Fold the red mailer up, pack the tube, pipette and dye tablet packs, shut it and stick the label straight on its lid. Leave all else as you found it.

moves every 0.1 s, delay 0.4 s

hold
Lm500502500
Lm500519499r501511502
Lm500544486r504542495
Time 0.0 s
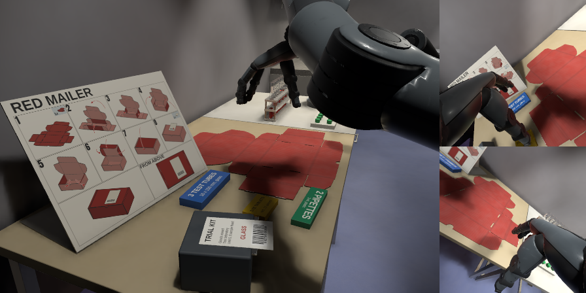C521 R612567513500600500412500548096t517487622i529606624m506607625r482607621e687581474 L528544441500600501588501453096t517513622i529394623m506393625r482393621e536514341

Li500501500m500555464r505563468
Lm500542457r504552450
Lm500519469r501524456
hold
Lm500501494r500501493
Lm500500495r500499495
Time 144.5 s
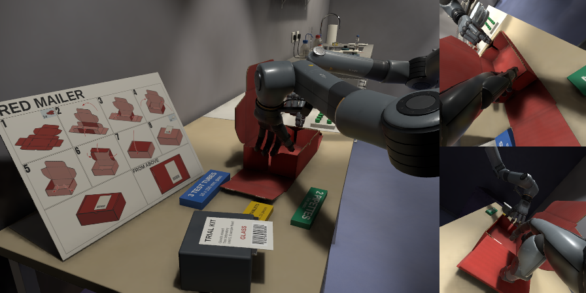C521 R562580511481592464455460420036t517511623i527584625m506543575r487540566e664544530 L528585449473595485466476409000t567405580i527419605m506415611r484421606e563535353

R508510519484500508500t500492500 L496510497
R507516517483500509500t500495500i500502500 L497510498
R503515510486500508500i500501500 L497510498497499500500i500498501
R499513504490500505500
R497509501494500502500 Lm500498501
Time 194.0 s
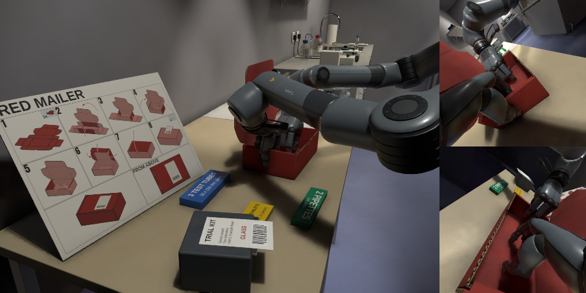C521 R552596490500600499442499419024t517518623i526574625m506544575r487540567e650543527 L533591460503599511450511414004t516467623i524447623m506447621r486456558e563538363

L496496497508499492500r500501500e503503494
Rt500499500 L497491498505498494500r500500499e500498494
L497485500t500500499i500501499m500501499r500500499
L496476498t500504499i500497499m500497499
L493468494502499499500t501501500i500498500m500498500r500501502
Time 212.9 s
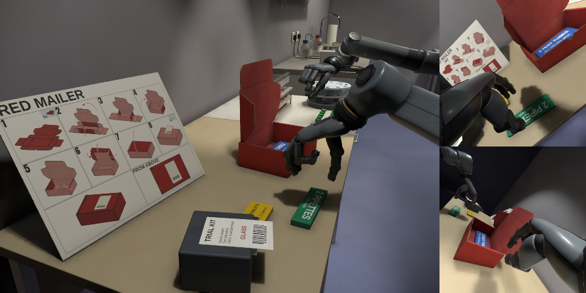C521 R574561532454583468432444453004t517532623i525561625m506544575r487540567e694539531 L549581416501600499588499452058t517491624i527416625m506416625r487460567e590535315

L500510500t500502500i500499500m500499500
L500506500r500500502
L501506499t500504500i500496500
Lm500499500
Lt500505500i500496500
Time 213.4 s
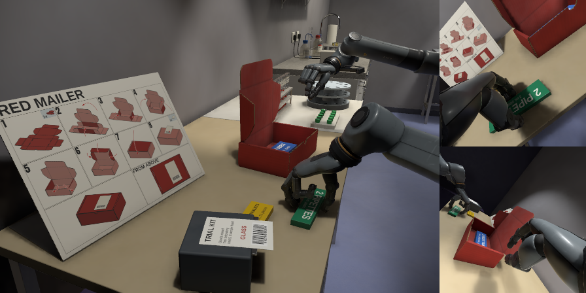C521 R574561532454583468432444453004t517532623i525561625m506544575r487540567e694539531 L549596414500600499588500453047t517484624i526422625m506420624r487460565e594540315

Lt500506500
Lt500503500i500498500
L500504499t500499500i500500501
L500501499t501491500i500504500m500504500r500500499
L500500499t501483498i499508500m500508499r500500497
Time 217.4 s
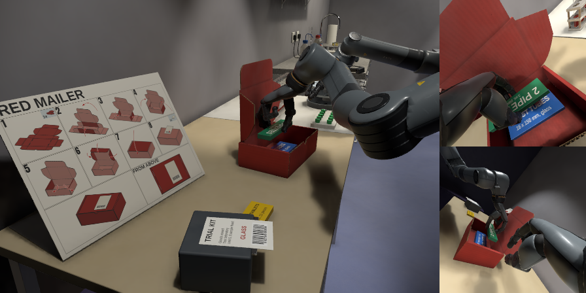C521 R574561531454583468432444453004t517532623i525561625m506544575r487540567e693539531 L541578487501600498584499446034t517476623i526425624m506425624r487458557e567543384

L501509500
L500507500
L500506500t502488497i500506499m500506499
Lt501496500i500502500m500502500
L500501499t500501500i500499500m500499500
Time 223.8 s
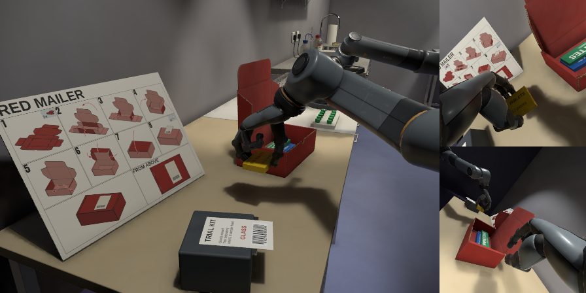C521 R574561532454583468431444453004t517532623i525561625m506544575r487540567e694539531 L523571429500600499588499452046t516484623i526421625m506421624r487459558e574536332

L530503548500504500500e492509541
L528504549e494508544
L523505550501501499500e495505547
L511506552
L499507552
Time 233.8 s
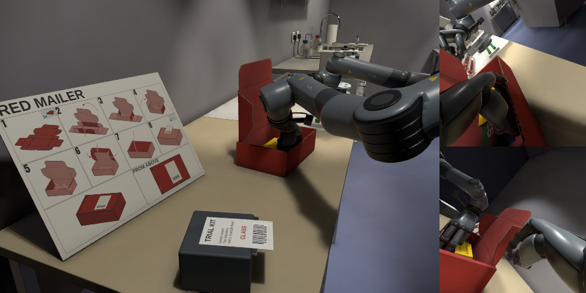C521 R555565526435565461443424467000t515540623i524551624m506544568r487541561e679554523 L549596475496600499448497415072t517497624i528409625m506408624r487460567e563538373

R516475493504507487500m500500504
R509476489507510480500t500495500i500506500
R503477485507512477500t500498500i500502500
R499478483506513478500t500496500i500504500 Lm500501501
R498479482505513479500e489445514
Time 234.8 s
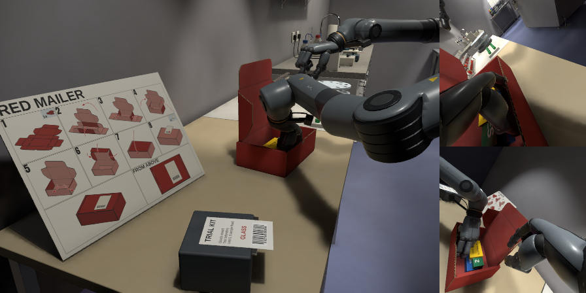C521 R567543516470594488407468480009t516528624i525565625m506544575r487540567e692511540 L549596475496600499448497415072t517497624i528409625m506408625r487460567e563538373

R477479485500518495500t500495500i501504500
R474481487501518500500t500497500
R472483489503518504500
R470486491505519508500
R469488493506519511500
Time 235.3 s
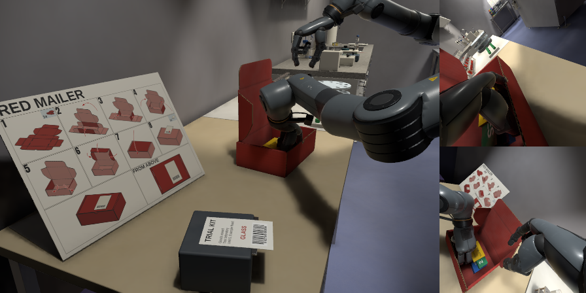C521 R559529506489599496401489513018t517522624i526570625m506544575r487540567e668512543 L549596475496600499448497415072t517497624i528409625m506409625r487460567e563538373

R467491496509518514500
R467496500511517515500 Li501494500
R466502505510513512500
R466507510505506506500
R473508512 L499511500
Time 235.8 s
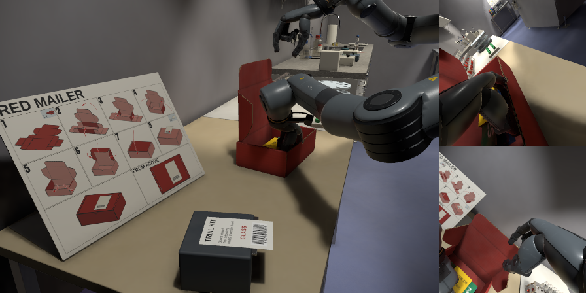C521 R544521501474596512414472543021t517521624i526572625m506544575r487540567e646513537 L549596475496600499448497415072t517497624i528409625m506409625r487460567e563538373

R486506509 Lm500502500
R495504505
hold
Li501495499
Lm500502500
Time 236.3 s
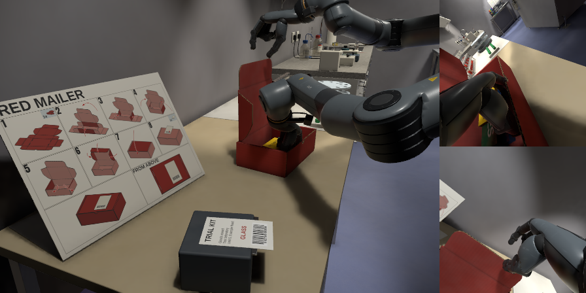C521 R529522504466591524424459550021t517521624i526572625m506544575r487540567e636515532 L549596475496600499448497415072t517497624i528409625m506408625r487460567e563538373

hold
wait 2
R498503504
R497503504
hold
hold
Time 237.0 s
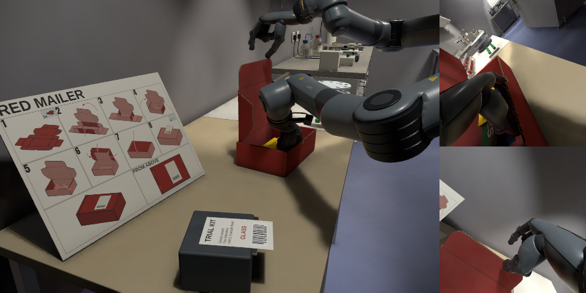C521 R529522505466591523424458550021t517521624i526572625m506544575r487540567e636515532 L549596475496600499448497415072t517497624i528409625m506409624r487460567e563538373

hold
R501516502t500502500i500497500e505503502
R503529502t500508499i499491498m500500499r500500499e509508503
R504531502t500503500i500497500m500500499r500501500 Lm500502501
R503524502t500505500i500495500m500499500r500500501
R500514502m500500501r500500501
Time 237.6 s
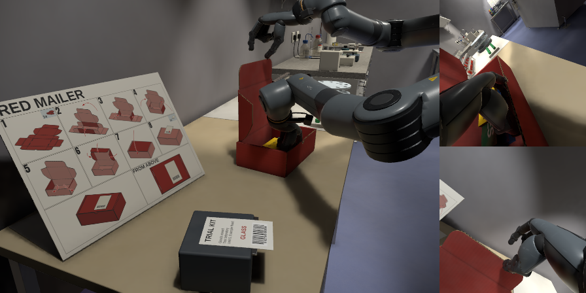C521 R529523505465591523424458550021t517521624i526572625m506544575r487540567e637516533 L549596475496600499448497415072t517497624i528409625m506409624r487460567e563538373

Rt500504500i500495500
Rt500504500i500495500 Li500496500
R499501501t500504500i500495500
Rt500504500i500495500
Rt500504500i500494500
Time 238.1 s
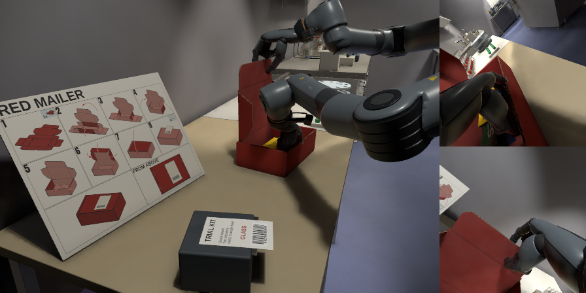C521 R531534505466591523424458550010t517527624i525564625m506544575r487540567e640520533 L549596475496600499448497415072t517497624i528409625m506409624r487460567e563538373

R498502502t500504500i500494500
R499502501501500501500t500504500i500494500
R505505498506501509500t500504500i500495500
R511507494511501517500t500506498i499492497m500500499r500500499
R514510492513500520500t502518493i498480490m500500497r500500497 Li500496499
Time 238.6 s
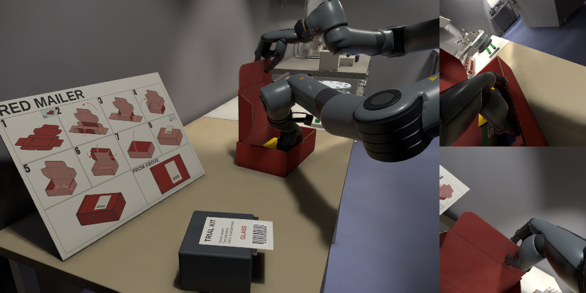C521 R531534505466591523424458550001t517533624i524556625m506544575r487540567e640520533 L549596475496600499448497415072t517497624i528409625m506409625r487460567e563538373

R513512493514499520500t504531486i498470482e515514502
R509514496514499520500t505534484i498471481m500500497r500500497e512513500
R504515498513500519500i498473483m500500497r500500497e508514498
R502517500511500517500t505530486m500500497r500500497e504513496
R501518501510499515500i498471482m500500497r500500497
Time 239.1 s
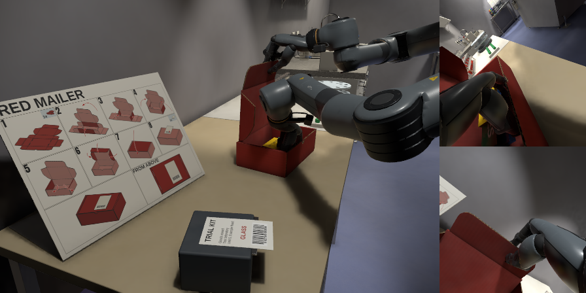C521 R536535502446575537437434542000t517535623i524550624m506544573r487540565e646526534 L549596475496600499448497415072t517497624i528409625m506409625r487460567e563538373

R500520501509499512500 Li500499500
R498521502507500509500t504526487m500500497r500500497 Lm500500501
R496522503506500506500 Li500500501
R495523504505500505500t504525488m500500497r500501498
R495523504504500504500
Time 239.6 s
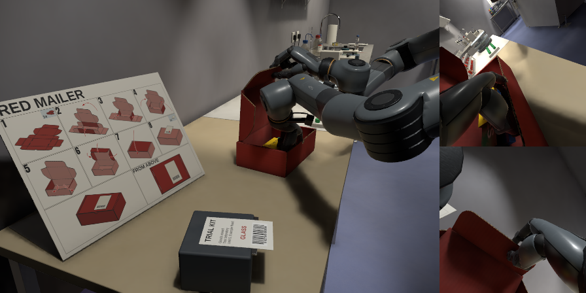C521 R539539500425545549463411525000t517540622i524552625m506544569r487540561e648532533 L549596475495600499448497415073t517497624i528407624m506410624r487460567e563538373

R495523504504500504500m500500497r500501499 Li500501500
R495522505504500503500
R494522505503500502500
R494524505503500502500m500501499r500501499 Li500502500m500499501
R494524505503500501500t503521491i498475487m500501500
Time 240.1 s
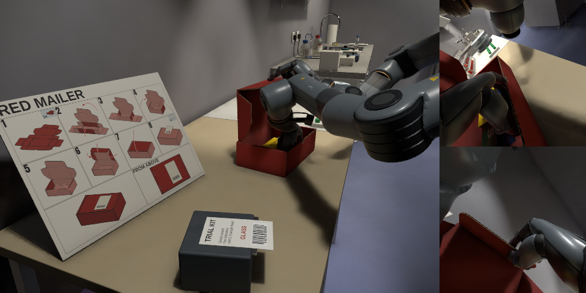C521 R539545500420528553477404516000t516539622i524552625m506544565r487541558e647537530 L549596475496600499448497415073t517497624i528407625m506409625r487460567e563538373

R497513503499500495500t501506498i499489496e500498501
R501499500495500490500t500497501i500496499m500499501r500499501 Li500503501
R503490499493500488500i500496498m500499500 L498509499
R503485499493500487500i500495498 L498505499m500498501
R502484499493500487500t500499500i500497499 L499493499i500503501
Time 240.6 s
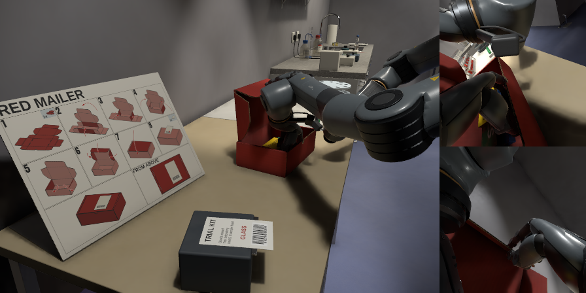C521 R538550501418517554486401510000t517541622i525559626m506545563r486542557e645539528 L549596475495600499448497415072t517497624i528408624m506410624r487460567e563538373

R502483499492501487500t500497499i500500499 L499479500i500504500
R506482496492501488500t500491500i501508499m500500504r500499503 L499467502i500501500
R511482492493500489500t500496500i501504499m500500506r500499504e502490506 L501464501t500501500i500498499m500499499e492483499
R516482489495500492500t500492501i501507500m500500506r500499506e502491505 L500465499m500500499
R520482488496499493500m500500506r500500505e504493504 L497465496t500503500i500496500m500498499
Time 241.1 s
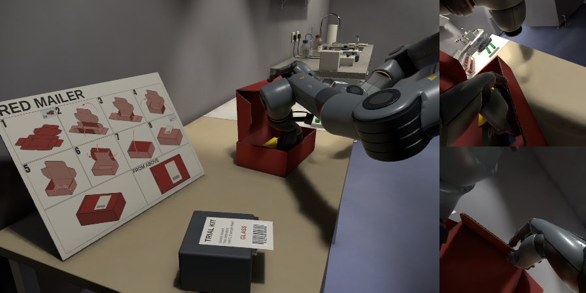C521 R540544500424540551467408521000t517538623i524557626m506544563r487541558e649534532 L549594475495600497448495415072t517497624i527410625m506408625r487460567e562536373

R520486495493496490500t500489501i501509501m500500505r500500504e514488509 L487467482t500508500i501492500m500493500
R519489505490493486500t500495500i500503500m500500504r500500503 L478471467t500507500
R517491513487490481500t500492500i501506500 L470476460
R516493519486487477500t500489500i501510500 L466482458501500499500
R516495521486485477500t500485500i501515500m500500501e547446514 L462486458504497494500
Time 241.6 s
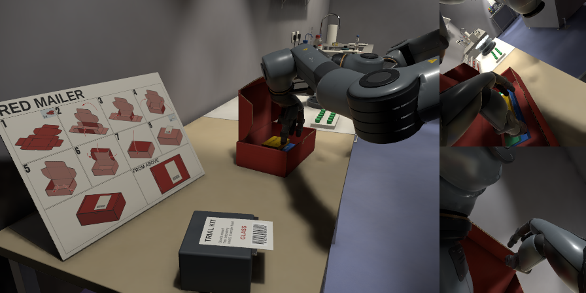C521 R547535495432558544450419531010t517528623i525565625m506544571r487540564e653529536 L548575474494600496448494415076t517499624i528407625m506407624r487460567e558528369

R516496522487484478500t500483500i502517500 L460487460508492488500
R514496523489484479500t500482500i502517500 L456484464511489484500
R511497523490485481500t500485500i501515500 L455480473513488483500
R508499526491485484500t500491500 L455473492514487482500
R506501528492485486500 L458469512514487481500
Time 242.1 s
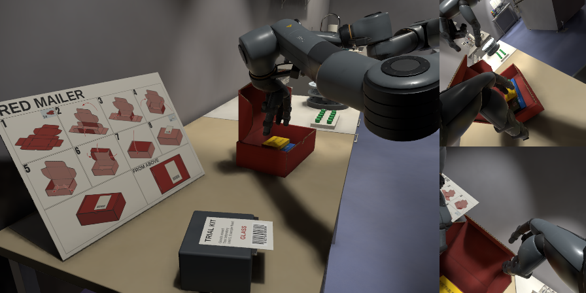C521 R557532503453587514418452531034t517512623i527580625m506544575r487540567e675505543 L530564453501600501451501413088t516506624i528401625m506401625r487460567e559524354

R503502529493485489500 L463468526514487482500
R500503528493485492500 L469471533513486482500
R497505526494485496500 L483481540513486482500
R493506523494485499500 L497492546513487483500e501504524
R488508519494486502500 L508500546508492490500
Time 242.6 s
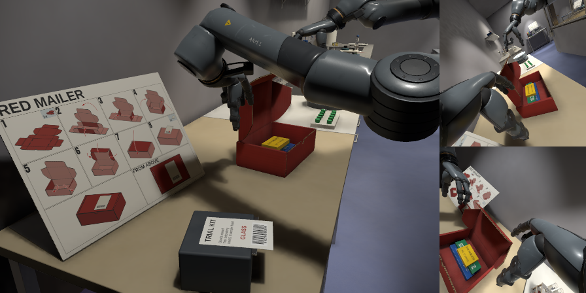C521 R563532516482598490402483510060t517494624i528598625m506544575r487540567e683490541 L508550449530591529478536409088t516506624i528401625m506401625r487460567e556522364

R484509516493487505500 L512504541
R480511511492488507500 L510504526
R478512505491489510500
R477512499490490512500 L500500499
R477510497488492513500
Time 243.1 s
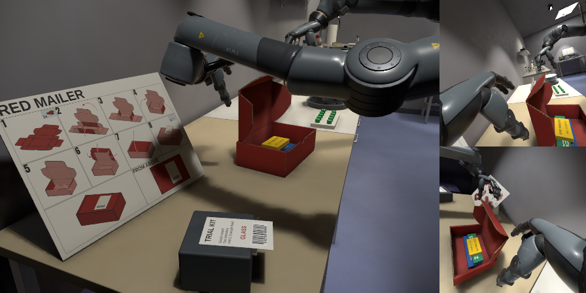C521 R559535528489596475402485485060t517494624i528598625m506544575r487540567e676497543 L505542472544573552508555417088t516506624i528401625m506401625r487460567e556522379

R477511497487493514500e477532495
R478512498486494514500e477533492
R484509499488495511500e480526492 L501500502
R490506499492497507500
R495502499496499504500
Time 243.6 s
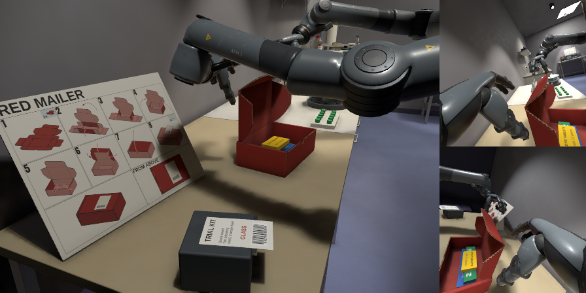C521 R546540528477586454412462473060t517494624i528598625m506544575r487540567e663513542 L507543476543574552508555417088t516506624i528401625m506401625r487460567e557522380

hold
hold
L500500500
hold
hold
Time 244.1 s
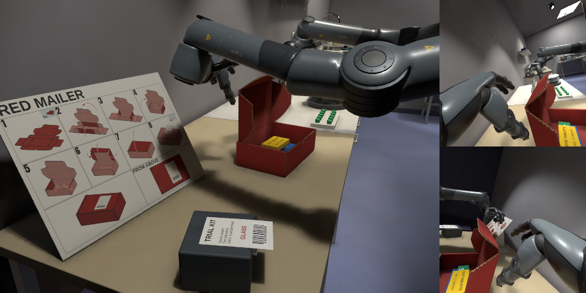C521 R539544527469573439420445475060t517494624i528598625m506544575r487540567e657521539 L507543476543574552508555417088t516506624i528401625m506401625r487460567e557522380

hold
R501499499
R501498497
hold
R501499499
hold
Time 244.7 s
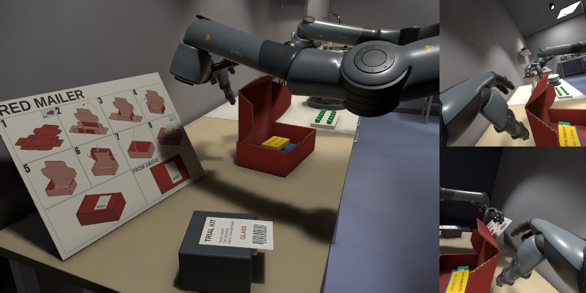C521 R540544527469573440420445475060t517494624i528598625m506544575r487540567e657521539 L507543476543574552508555417088t516506624i528401625m506401625r487460567e557522380

R500500500
hold
R499500498500499500500 L500500497500499499500 B501500499
R499500496 L500500494 B502500496
R499500494500499500500 L500500492500499500500 B503500491
R499500493 L502500492 B504500486
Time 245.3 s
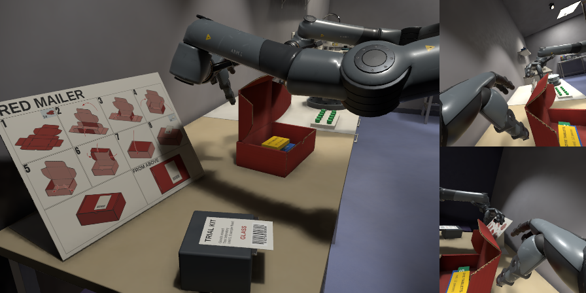C521 R540543527469573440420445475060t517494624i528598625m506544575r487540567e658521539 L507543476543574552508555417088t516506624i528401625m506401625r487460567e557522380

R500500492500499500500 L503500491500499500500 B505500482
R499500490500498500500 L502500487500498500500 B506500480
R496500486500497500500 L500500482500497500500 B507500479
R492500482500497500500 L498500478500497500500 B507500479
R490500479500496500500 L497500475500497500500 B507500480
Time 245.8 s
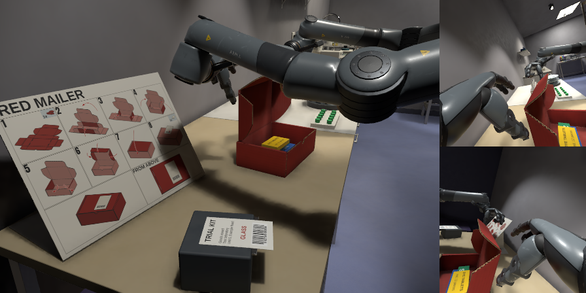C521 R542543529468573440420445476060t517494624i528598625m506544575r487540567e660521540 L508543479544573551506555416088t516506624i528401625m506401625r487460567e554525379

R489499479500496500500 L498500474500496500500e502504471 B507500480
R490499481500496500500 L498500476500496499500e502502473 B506500482
R491500483500497500500 L498500478500497500500 B505500483
R491500484500497500500 L497500480500497500500 B504500487
R491499486500497500500 L497500483 B503500490
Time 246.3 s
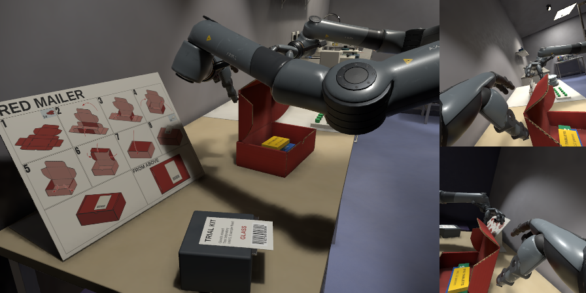C521 R544543531467573441419445478060t517494624i528598625m506544575r487540567e662523541 L509543481545574551505554416088t516506624i528401625m506401625r487460567e549528375

R491500489500497500500e490498498 L496500485501498500500
R492500491 L496499487500498500500
R494499492500499501500 L497500490500498500500
R496499494 L498499493
R498500497500499500500 L499500497
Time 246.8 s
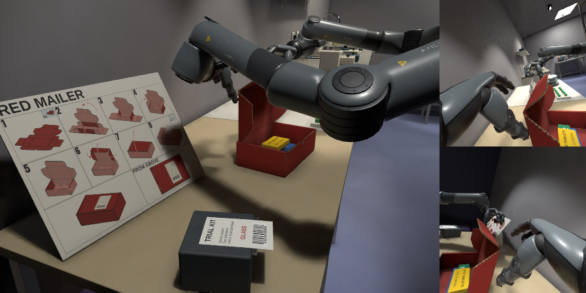C521 R542543529468573440420446476060t517494624i528598625m506544575r487540567e660523541 L508543479544573551506555417088t516506624i528401625m506401625r487460567e547529371

hold
hold
R500499501
hold
hold
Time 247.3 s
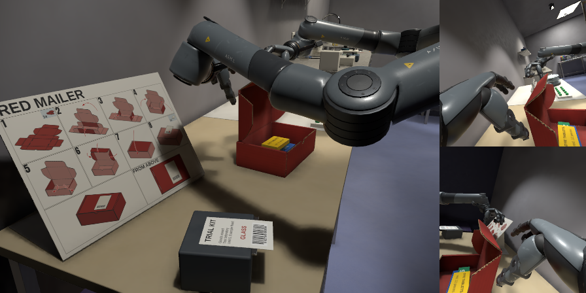C521 R540543526469573439420445475060t517494624i528598625m506544575r487540567e658523541 L507543476543573552508555417088t516506624i528401625m506401625r487460567e548530369

hold
R499507493 L505506501
R498513487500501501500 L510512502501500500500i500501500
R498514485500501502500t500505501i500496501m500500499 L512513501t500495501i500503501m500502500r500500499
R500510487t500502500i500498500m500501500 L511509501502500500500t500498500i500502500r500500499
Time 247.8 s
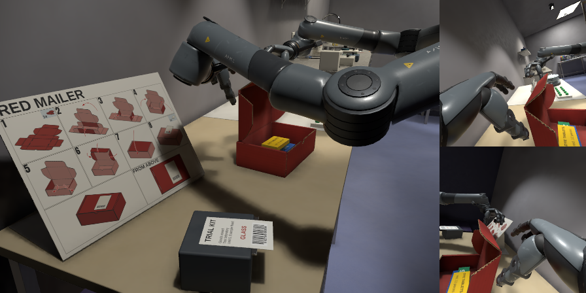C521 R540543526469573439420445475060t517494624i528598625m506544575r487540567e658523541 L507543476543573552508555417088t516506624i528401625m506401625r487460567e548530369

R502505488499501502500t500504501i500496501m500500499 L510505501502500500500t500496501i500502500m500502500
R503502490t500513501i499487501m500500498r500500498 L510502500502499500500t500487501i500507500m500506500r500500498
R504501491499501502500t500503499i500498499m500500501r500500501 L510501500502499500500t500497500i500503500m500505500r500500501
R504501491498501502500t500500499i500501499m500500501r500500501 L510501500502499499500t500500499i500504500m500505500r500500501
R503502492t500499499i500502499r500500501 L509501500502499499500t501502499i500502500m500504500
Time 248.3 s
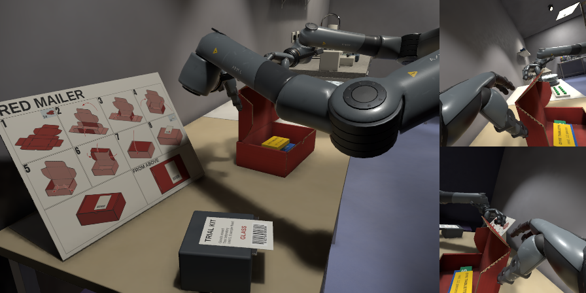C521 R539549520466572439421443476056t517497624i528595626m506544575r487540567e660527540 L512548477543572554508557418083t517503624i528404625m506403625r487460566e550534366

R502502493499500501500t501505500i500495500m500500499r500500499 L507502500t501498500i500504500m500505500
R502502493499500501500t501506501m500500498r500500498 L506502500501500500500t501496500i500504500
R503502493499501501500t501507501i500494500m500500497r500500497 L507503500501500500500t501496500i500501500m500502500
R505504493t501507500i500495500 L509504498t501495500m500501500r500500498
R508505491i500496500r500501498 L511505496501499499500t501493500i500502500m500503500
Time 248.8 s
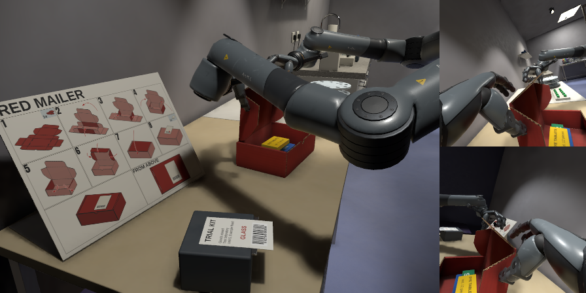C521 R541549516464570438423441478048t516502624i527589625m506544575r487540567e663529540 L517549477543570557510559420072t516499624i527410625m506410625r487460567e552536362

R511507490t501506500i500496500e512501501 L513507493i500503500m500504500r500500498
R513508490500500501500t501499500i500502500m500500503r500500503e514501501 L515509492501500500500t500494500i500504500m500504500r500500498
R514510489501500503500i500503500e515504500 L515510491502501503500t500501500i500501500m500499500r500500502
R514509490503500505500i500504500 L514509492503500505500
R513509491505499506500 L513509492504500506500e510505486
